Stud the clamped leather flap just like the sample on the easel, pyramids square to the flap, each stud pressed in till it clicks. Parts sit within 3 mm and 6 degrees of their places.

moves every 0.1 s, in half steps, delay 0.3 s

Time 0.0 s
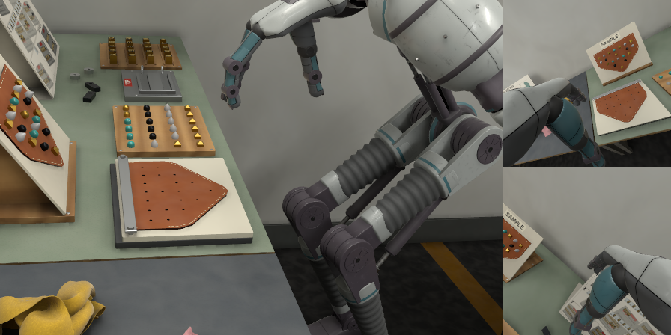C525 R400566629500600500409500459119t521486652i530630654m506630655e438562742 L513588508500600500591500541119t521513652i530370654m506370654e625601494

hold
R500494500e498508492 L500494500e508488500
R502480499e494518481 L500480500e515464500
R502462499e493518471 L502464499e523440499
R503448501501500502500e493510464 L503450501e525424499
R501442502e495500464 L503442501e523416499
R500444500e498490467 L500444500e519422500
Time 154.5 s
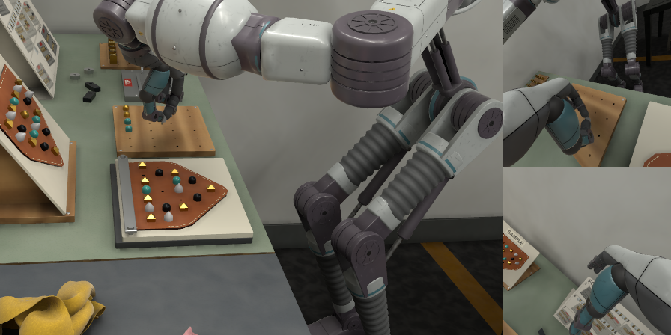C525 R400541629500600500409500459119t521486652i530630654m506630655e438562724 L463631575497600496461495408000t524457633i527430636m509446581e546571503

L490502386e518490490
L490504394e512490492
L492508406e506490494
L495512430497502499500
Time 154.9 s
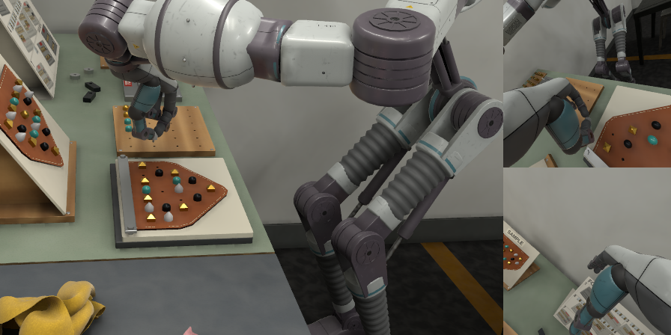C525 R400540629500600500409500459119t521486652i530630654m506630655e438562724 L462631552498600496461495408000t524457634i528430636m509444579e552569499

L496518459
L497518484
L499514496
hold
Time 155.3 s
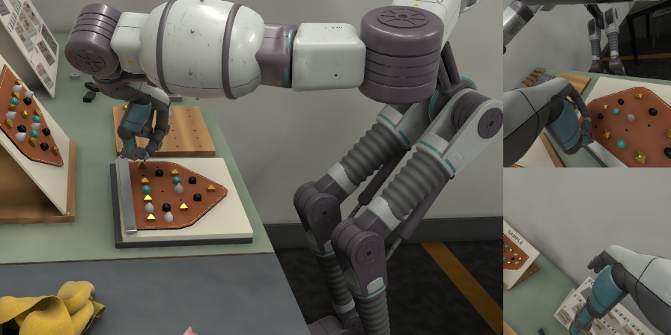C525 R400541629500600500409500459119t521486652i530630654m506630655e438562724 L460633535498600496460496408000t524457634i528430636m509444579e555568498

L501502502
hold
hold
hold
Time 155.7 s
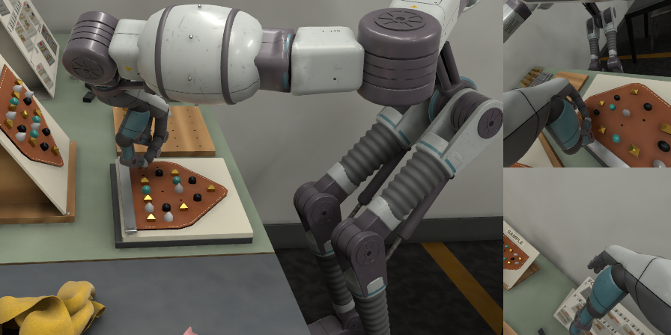C525 R400541629500600500409500459119t521486652i530630654m506630655e438562724 L460635534498600495460495408000t524457634i528430636m509444579e554569498

hold
L500508500
L500514500
L500516500
L500512500
L500510500
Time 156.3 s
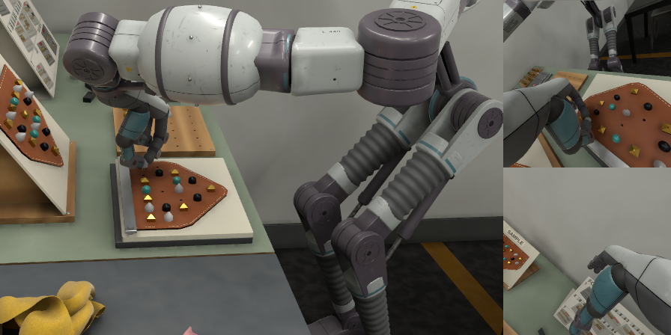C525 R400541629500600500409500459119t521486652i530630654m506630655e438562724 L460636534498600495460495408000t524457634i528430636m509444579e554569498

L500508500
hold
hold
hold
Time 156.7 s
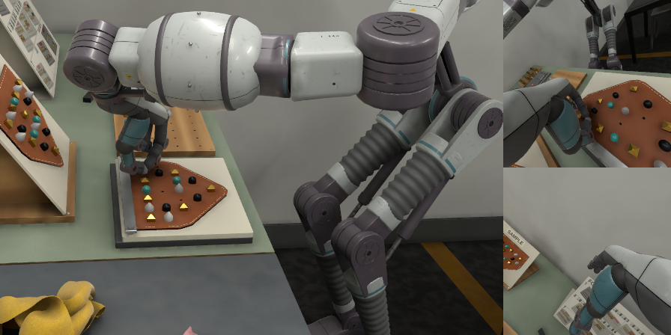C525 R400541629500600500409500459119t521486652i530630654m506630655e438562724 L460639534498600495460495409000t524457634i528430636m509444579e554570499

L500508500
L500514500
L500520500
L500522500
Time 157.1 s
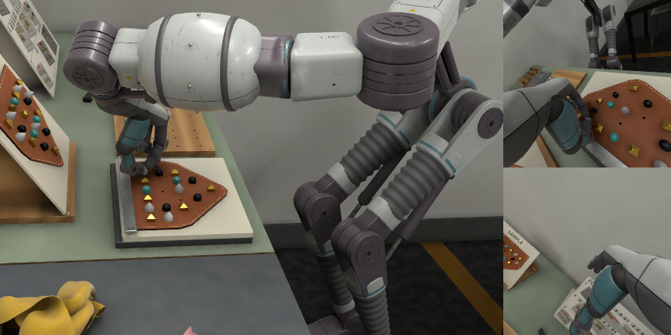C525 R400541629500600500409500459119t521486652i530630654m506630655e438562724 L460639534498600495460495409000t524457634i528430636m509444579e554571499

hold
hold
L499518498
hold
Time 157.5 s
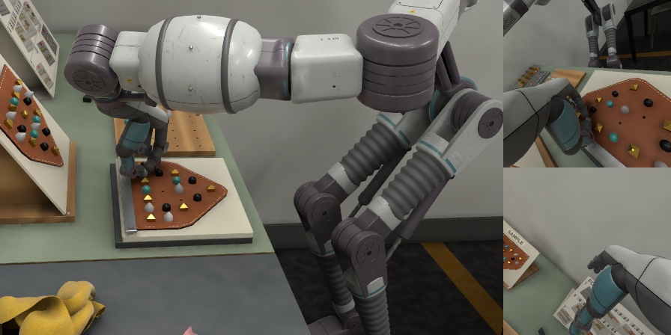C525 R400540629500600500409500459119t521486652i530630654m506630655e438562724 L460641534498600495460495408001t524458633i528431634m509444579e554571499

hold
L499506498t500495499i500503499
L499496498t500499500i500501500
L499486498t500501500i500499500
L499474504e503486497
L501462523t500503500i500499499e499480496
L502458547t500504500i499494500m500501505e499484498
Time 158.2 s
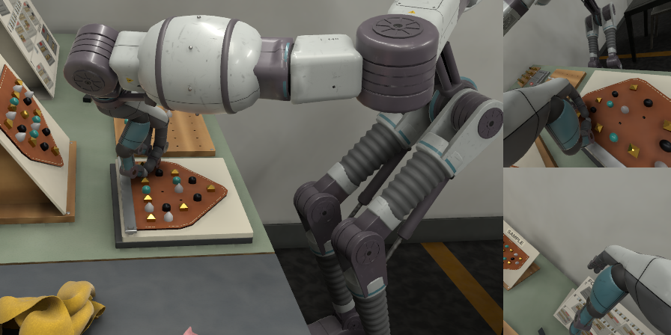C525 R400541629500600500409500459119t521486652i530630654m506630655e438562724 L460640534498600495460495409000t524458633i528430635m509444579e554571499

L503468577i498493501m500502509e492494502
L503480597t500501500m500502509e485500507
L505494610502500499500i499497501m500500507e478506511
L505498611m500499505e476506512
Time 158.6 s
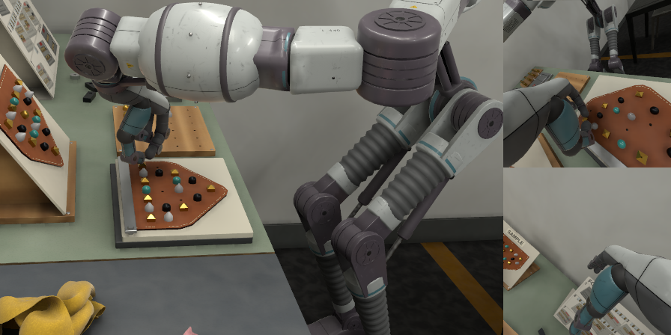C525 R400540629500600500409500459119t521486652i530630654m506630655e438562724 L460635537498600495460495408003t524460633i528430634m509444579e554569498

L505500611i500499500m500499504
L503500612
L503500612
L503500612e461508523
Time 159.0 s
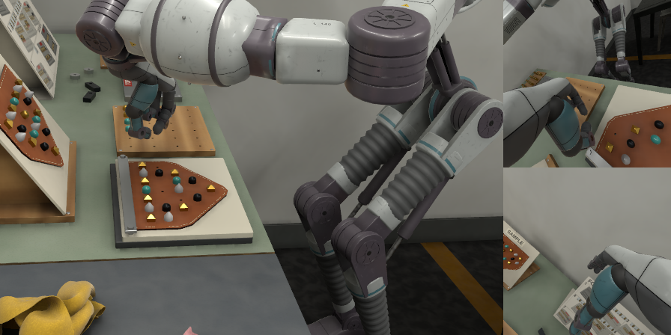C525 R400540629500600500409500459119t521486652i530630654m506630655e438562724 L461631559498600495460494408007t524462633i526423636m509446590e550569500

L505500611
L505498611m500500501
L505502611
L504504608e451514536
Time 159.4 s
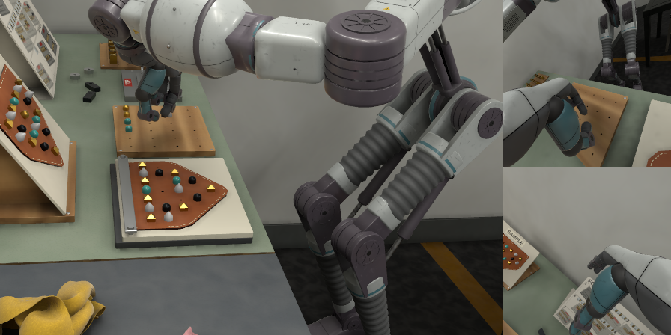C525 R400541629500600500409500459119t521486652i530630654m506630655e438562724 L462631581498600495460494408008t524462633i526422635m509445592e543572504

L502514596e456510533
L502522575
L502526546
L502524520
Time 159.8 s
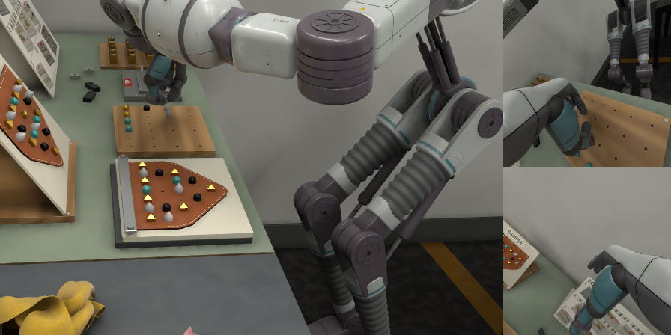C525 R400541629500600500409500459119t521486652i530630654m506630655e438562724 L463632603498600495460495408008t524462633i526422635m509445593e533574511

L501518504
L502512499
L499504498
hold
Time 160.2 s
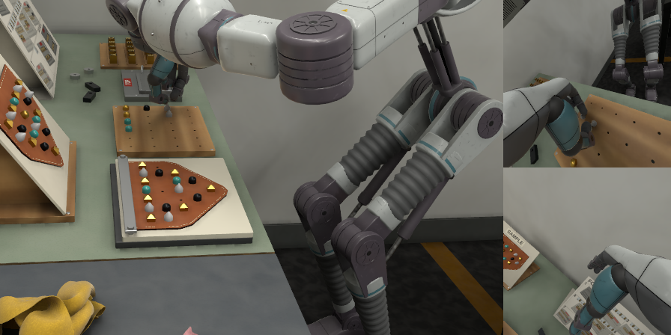C525 R399541629500600500409500459119t521486652i530630654m506630655e438562724 L463635614498600495460495408008t524462633i526422635m509445593e527577516

hold
L500502500
hold
hold
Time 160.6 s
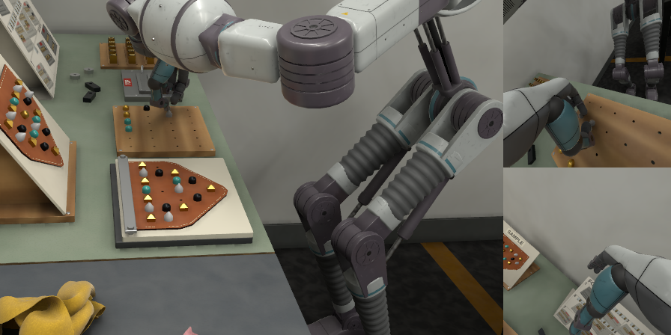C525 R400541629500600500409500459119t521486652i530630654m506630655e438562724 L463637614498600496460495408008t524462633i526422635m509445593e528578515

hold
L500510500
L502520499
L502526499
L500522500500498500500t500498500i500502500
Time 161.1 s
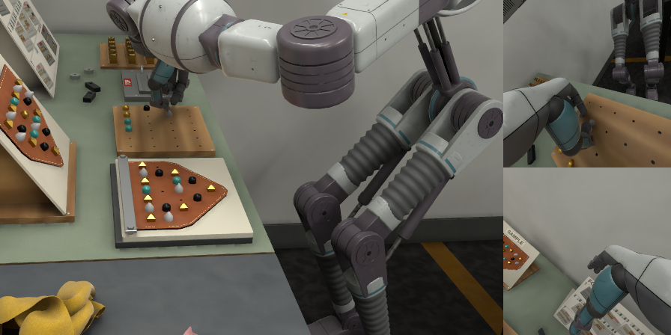C525 R400541629500600500409500459119t521486652i530630654m506630655e438562724 L463638614498600496460495408008t524462633i526422635m509445593e528578516

L500516500t500495500i500505500
L500508500
L500504500i501505500
Lt501497500i501505500
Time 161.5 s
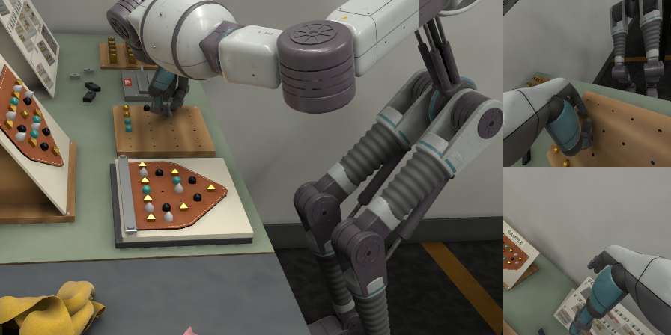C525 R400541629500600500409500459119t521486652i530630654m506630655e438562724 L463642614498600496460495408007t524461633i526422635m509445593e529580516

Lt501502500i501505500
Lt500502500i500505500
Lt500498498i500502498m500500499
Lt500496498i500501498m500500497
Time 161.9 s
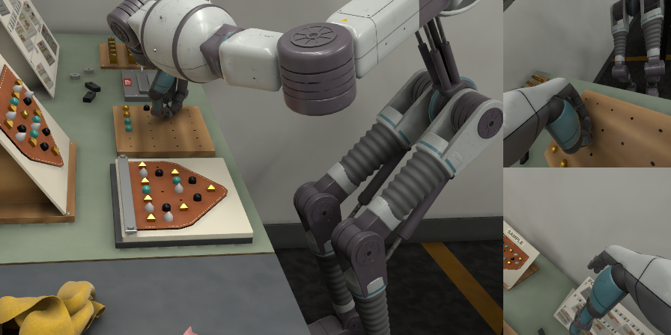C525 R400541629500600500409500459119t521486652i530630654m506630655e438562724 L463643614498600496461495408000t524457633i527428636m509445593e529581516

Lt501494498i501502498m500501496
L500496500t501494499i501504499m500501496
L500488500m500500496
L501476496500496500500t501494498i501505498m500500496e502482493
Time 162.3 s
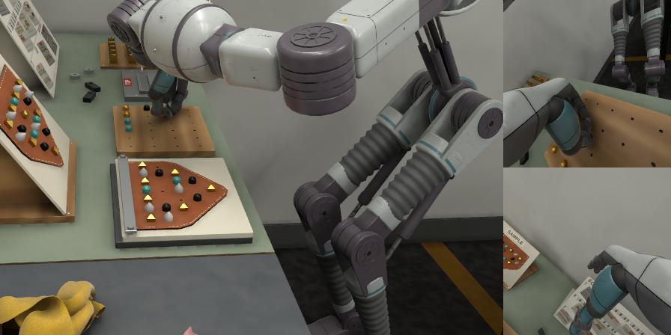C525 R400541629500600500409500459119t521486652i530630654m506630655e438562724 L463643614498600496461495408000t524458633i527430635m509445592e529581516

L501462489500490500500t501493497i501506497m500500496e510474484
L501454470500480500500i501507496m500500496
L502454447500470500500
L501464422500462500500t501492496i501508496m500500497
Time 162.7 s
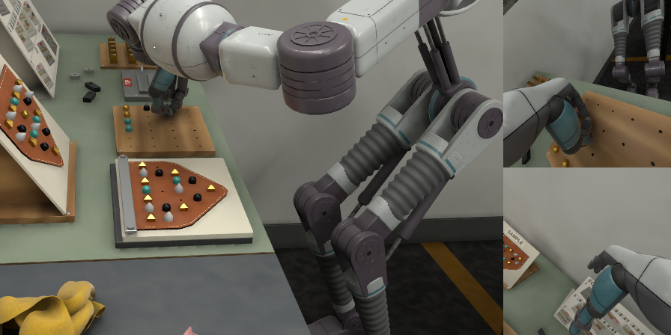C525 R399541629500600500409500459119t521486652i530630654m506630655e438562724 L463641614498600496462495408000t524457634i528430636m509446587e529580516

L502478411500460500500t501491496m500499497e578480447
L503492407500460500500e583482449
L502498405500462500500e581486456
L502500405502462499500i502509495m500499498e582486460
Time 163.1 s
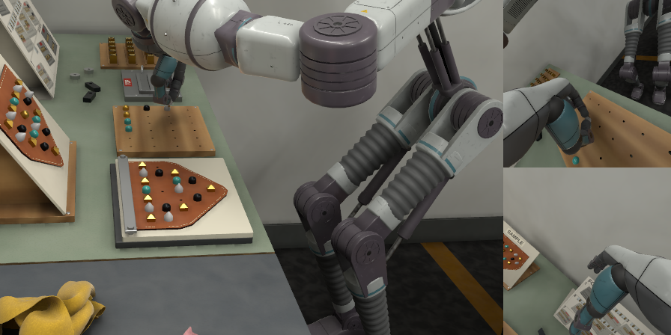C525 R400541629500600500409500459119t521486652i530630654m506630655e438562724 L463632605498600495480495402000t524457634i527430636m509446583e537574508

L502500405500462500500
L501500403500460500500
L502500405500460500500
L503500403500462500500
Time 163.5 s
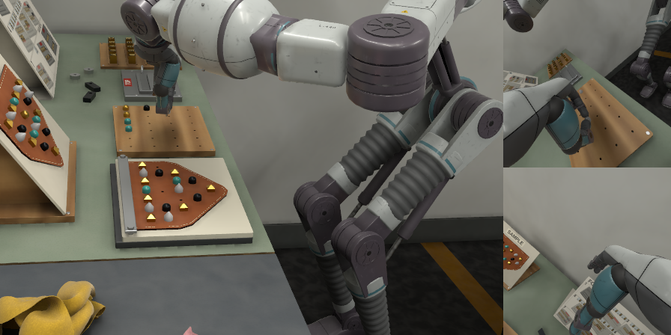C525 R400541629500600500409500459119t521486652i530630654m506630655e438562724 L464631586500600495507495400000t524457634i527430636m509445580e553571499

L502498405498462501500e569480479
L502500405498462501500e566480482
L503502409500460500500e562482485
L501506416500460500500e557490489
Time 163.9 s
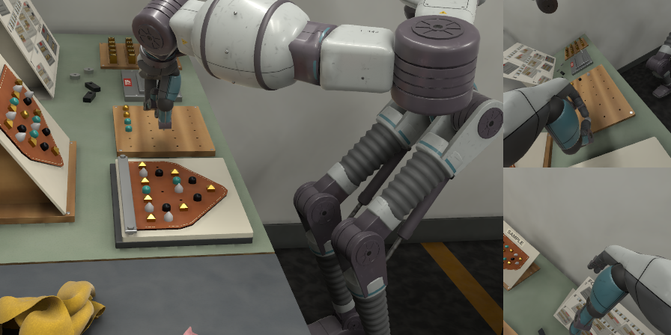C525 R400541629500600500409500459119t521486652i530630654m506630655e438562724 L465631569502600495530495405000t524457634i528430636m509444579e569569494

L502510430500460500500e550490491
L502512451498466501500
L501516475499474503500
L500514492499484503500
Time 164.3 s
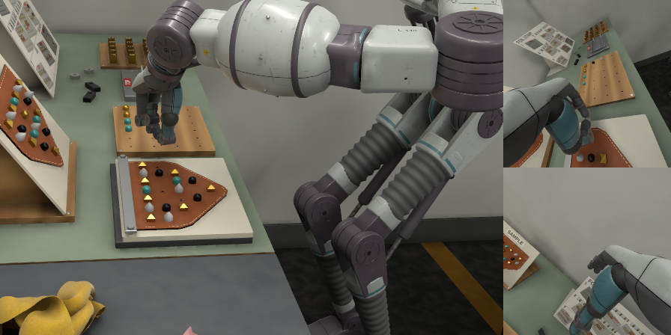C525 R400541629500600500409500459119t521486652i530630654m506630655e438562724 L465632549503600496558495418000t524457634i528430636m509444579e581566491

L500512500500492500500
hold
L500504500
L500502500498500501500
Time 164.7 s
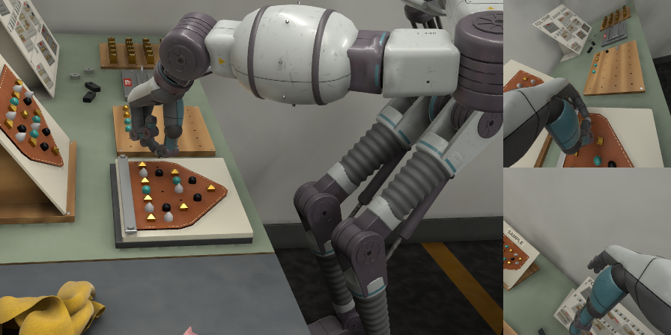C525 R400541629500600500409500459119t521486652i530630654m506630655e438562724 L465634542504600497572495431000t524457634i528430636m509444579e586565490

hold
hold
hold
L497510499
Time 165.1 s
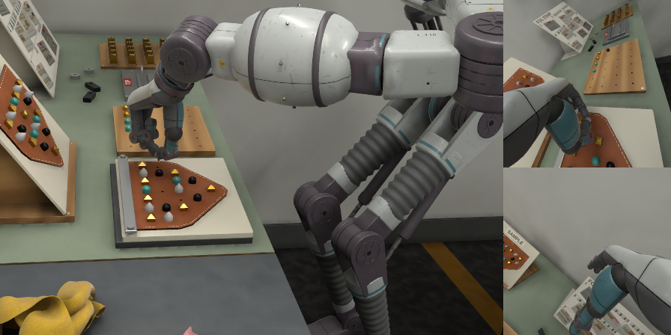C525 R400541629500600500409500459119t521486652i530630654m506630655e438562724 L465635542504600496573495432000t524457634i528430636m509444579e586566490

L497516499
L497518499
L500512500
L500510500
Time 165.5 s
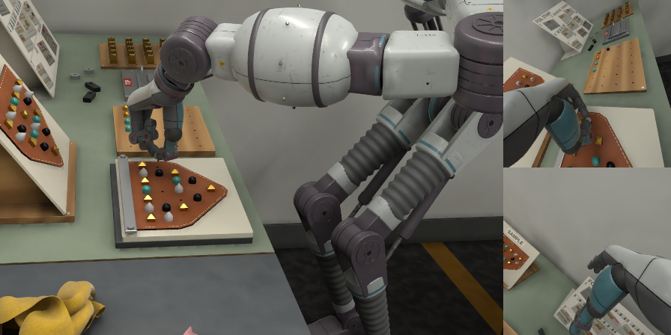C525 R400540629500600500409500459119t521486652i530630654m506630655e438562724 L465636542504600496573494432000t524457634i528430636m509444579e586566490

L500508500
hold
L500502500
hold
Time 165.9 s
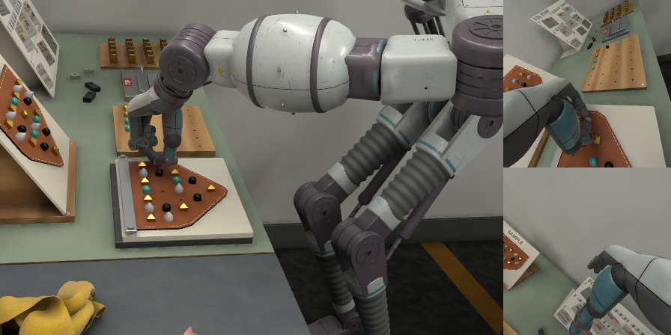C525 R400541629500600500409500459119t521486652i530630654m506630655e438562724 L465639542504600496573494432000t524457634i528430636m509444579e586567490

hold
L500508500
L500514500
L500518500
L500522500
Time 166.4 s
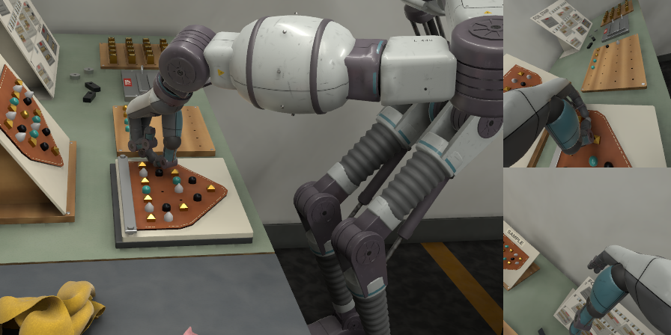C525 R400541629500600500409500459119t521486652i530630654m506630655e438562724 L465639542504600496573494432000t524457634i528430636m509444579e586567490

hold
hold
hold
L502506499t501495499i501504499
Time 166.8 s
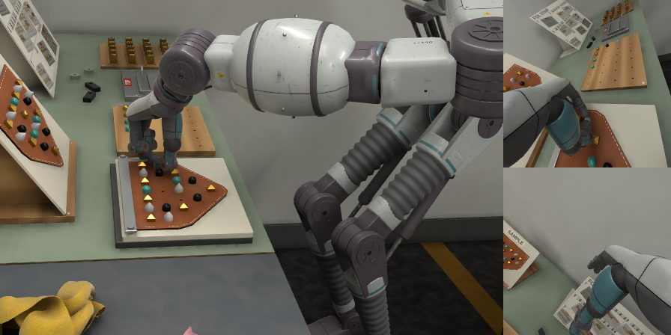C525 R400540629500600500409500459119t521486652i530630654m506630655e438562724 L465641542503600496573495432000t523458633i528431635m509444579e586568490

L502496499t500499500i500501500
L502484499t500501500i500499500
L499474504e499482496
L493462523t500502499i500498499e487482498
L481458548t500504500i499494500m500501505
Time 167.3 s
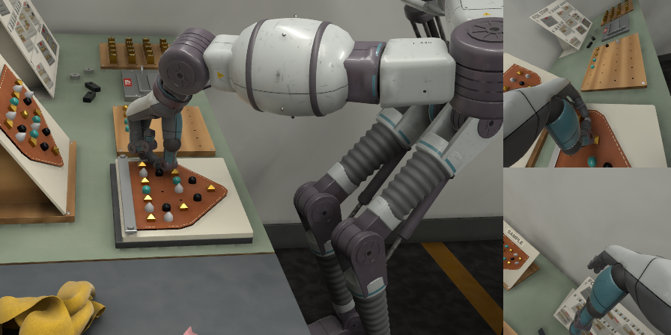C525 R400541629500600500409500459119t521486652i530630654m506630655e438562724 L465640542504600496573495432000t524458634i528431635m509444579e586568490

L469466577t501504500i499493500m500502509
L461482596t501502500m500502509
L458494607i499497500m500500507e420512519
L458496609m500500505e419510521
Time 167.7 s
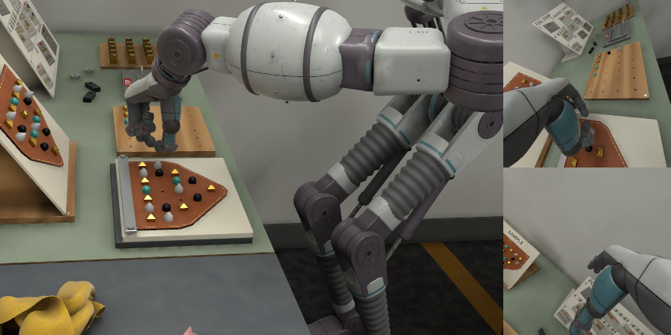C525 R400540629500600500409500459119t521486652i530630654m506630655e438562724 L463633548504600496573495432005t523461633i527427635m509445581e583565490

L460498609m500500504e416512526
L460500609e417512528
L458502609e414512533
L459502605503502501500e417512536
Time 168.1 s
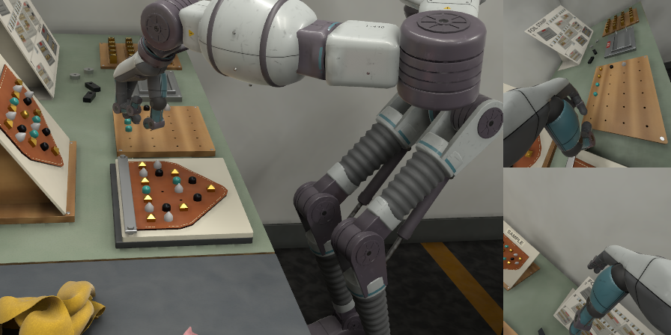C525 R399541629500600500409500459119t521486652i530630654m506630655e438562724 L454631569504600496573494432008t524462633i526422635m509446591e569567493

L464510593
L471520576
L483528547
L492526521
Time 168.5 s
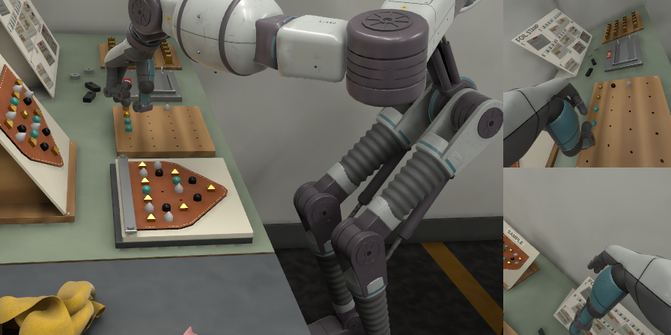C525 R400541629500600500409500459119t521486652i530630654m506630655e438562724 L446631590504600497573495431008t524462633i526422635m509446592e551570500

L499518504
L500510500
L500504500
hold
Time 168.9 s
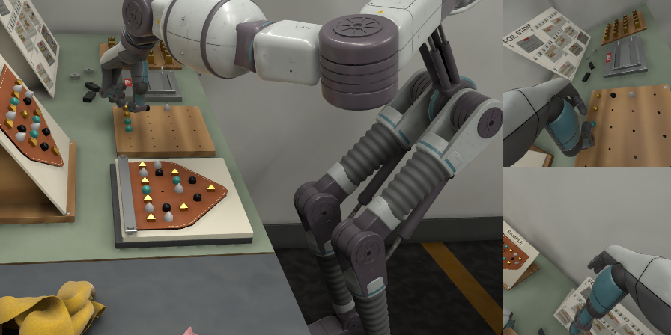C525 R399541629500600500409500459119t521486652i530630654m506630655e438562724 L443636599504600497573495431008t524462633i526422635m509446592e543574505

L500502500
hold
hold
hold
L499510498
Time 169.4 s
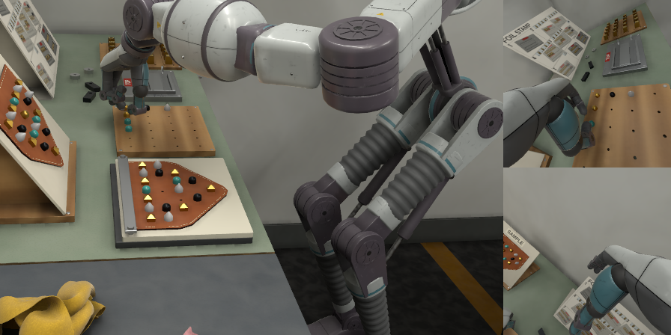C525 R400541629500600500409500459119t521486652i530630654m506630655e438562724 L443637599503600497573495431008t524462633i526422635m509446592e543575505

L499522498
L501528497
L500522500t500498500i500501500
L500514500t500495500i501504500
L500508500
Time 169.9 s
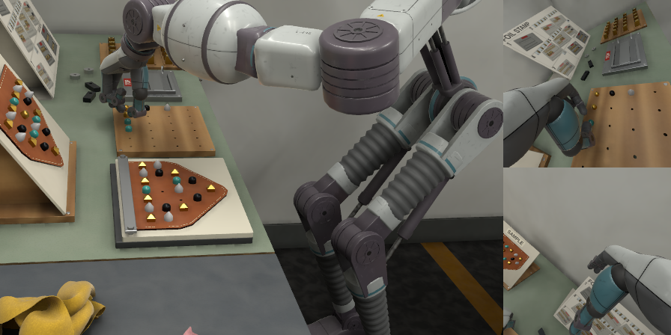C525 R400541629500600500409500459119t521486652i530630654m506630655e438562724 L443639598503600497573495431008t524462633i526422635m509446592e543576505

L500504500i501504500
Lt500497500i500504500
Li500504500
Lt500502500i500504500
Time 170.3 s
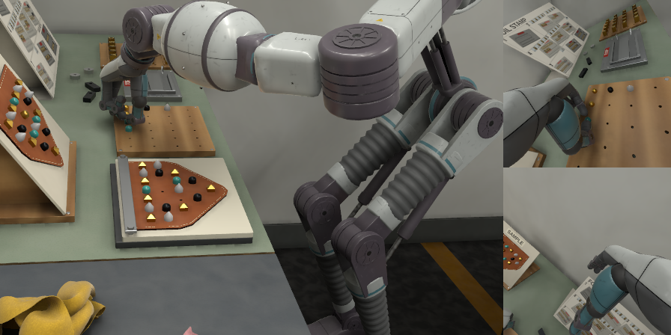C525 R400541629500600500409500459119t521486652i530630654m506630655e438562724 L443643598504600497573495431002t524458633i527425635m509446592e543577506

Li500502500
L500502500t500498499i500502499
Lt500496499m500500497
Lt500495499i500502499m500500496
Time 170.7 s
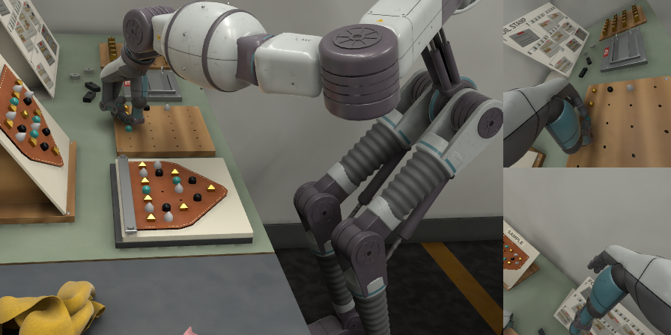C525 R400540629500600500409500459119t521486652i530630654m506630655e438562724 L443643598503600497573495431000t524457633i527429635m509446592e543578506

L500498500
L500490500t501495498i501504498m500500496
L501478497t501494498i501505498m500500496e499482496
L505458484500498500500i501506497m500500496e509470487
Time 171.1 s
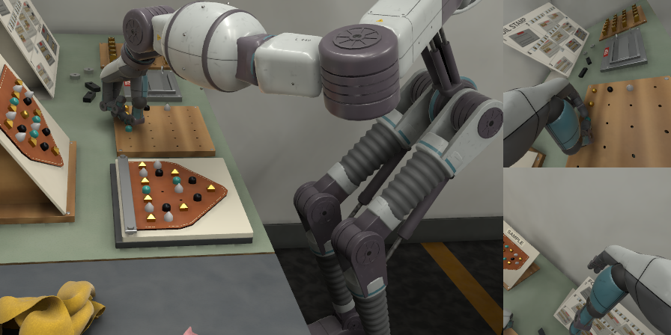C525 R400540629500600500409500459119t521486652i530630654m506630655e438562724 L443643598503600497573495431000t524457633i527430635m509446590e543578506

L514446464t501493497m500500497
L526452435499496498500i501507497m500500497
L538466413499494498500
L543484397500494500500t501491496i501508496m500499497e589476458
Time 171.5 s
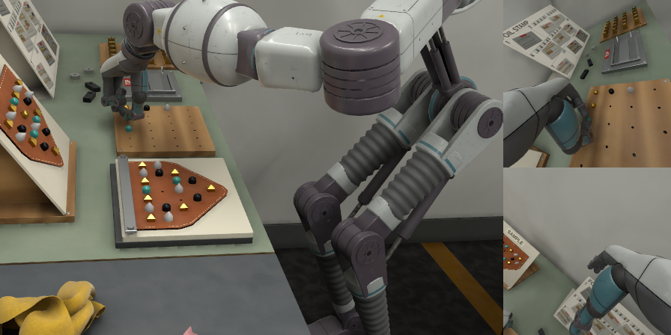C525 R399541629500600500409500459119t521486652i530630654m506630655e438562724 L443639597503600497573495432000t524457634i527430635m509446585e544575505

L544494392500494500500
L543498395499494498500
L543500395499494498500m500499498
L543500395499494498500e587480475
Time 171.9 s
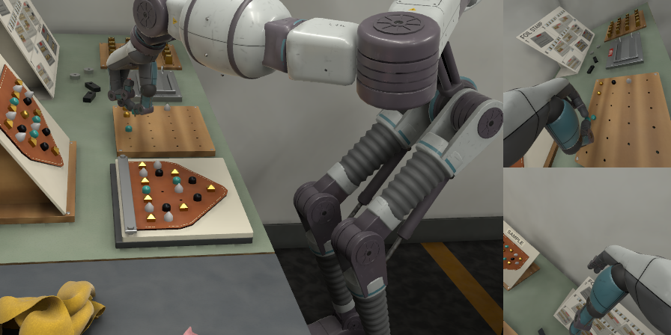C525 R400541629500600500409500459119t521486652i530630654m506630655e438562724 L450631582503600497575495434000t524457634i527430636m509446582e557569497

L544502392500494500500e584480480
L542498393500494500500e581478483
L545502394
L543500395499494498500
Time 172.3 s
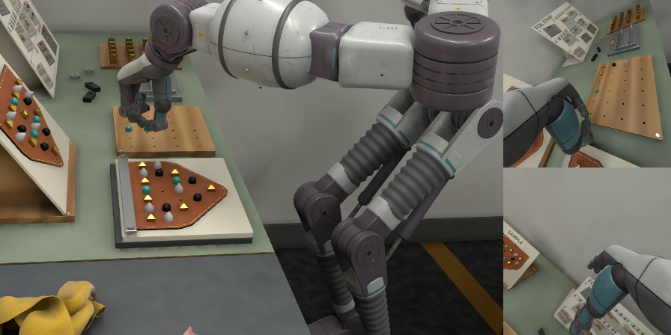C525 R400541629500600500409500459119t521486652i530630654m506630655e438562724 L459631561504600497578495437000t523457634i527430636m509444579e575566492

L543502395499494498500
L542498393500494500500
L543502395500494500500e560482498
L538504407499494498500
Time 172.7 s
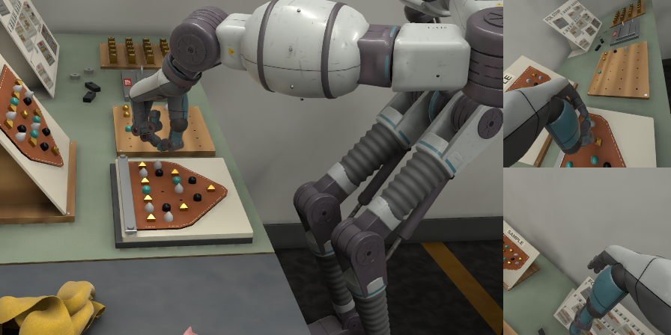C525 R400541629500600500409500459119t521486652i530630654m506630655e438562724 L468631539504600497580495440000t523457634i527430636m509444579e591563489

L530510422499494498500
L520516450
L511518474500496500500
L504514492
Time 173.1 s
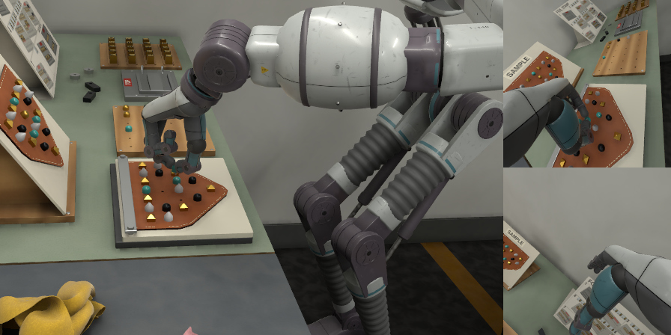C525 R400540629500600500409500459119t521486652i530630654m506630655e438562724 L476631519504600497582495444000t523457634i527430636m509444579e604560488

L501510497
hold
L500502500
L500502500
